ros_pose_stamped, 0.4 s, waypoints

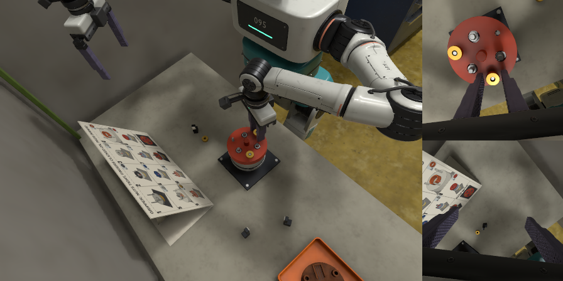R 541 -226 362, 0 0 -100, -82 -58 0, 128. L 349 177 150, 0 0 -100, -31 -95 0, 33. Base. Camera 654 481 866, -22 -47 -86, -74 65 -16
right_pose: {position: {x: 0.5408, y: -0.2255, z: 0.3618}, orientation: {x: -0.888, y: 0.461, z: 0.001, w: 0.000}}
right_gripper: {position: 0.1280}
left_pose: {position: {x: 0.3491, y: 0.1775, z: 0.1503}, orientation: {x: 0.988, y: -0.156, z: -0.001, w: 0.000}}
left_gripper: {position: 0.0332}
base: {forward: 0.0000, left: 0.0000, turn_left: 0.000}

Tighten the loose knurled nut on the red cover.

right_pose: {position: {x: 0.5407, y: -0.2255, z: 0.3622}, orientation: {x: -0.888, y: 0.460, z: 0.001, w: 0.001}}
left_pose: {position: {x: 0.3489, y: 0.1776, z: 0.1509}, orientation: {x: 0.960, y: 0.280, z: -0.001, w: 0.001}}
